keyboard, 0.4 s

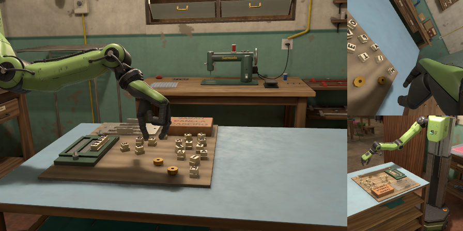R -59 278 808, -6 93 -37, 99 0 -15, 12, tips 15 27 124, 15 66 125, 6 43 74, -10 41 66. Base. Camera 407, -1 27 96, 100 3 0

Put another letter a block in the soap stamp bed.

> w1 q1 x1 B 0 0 7.7
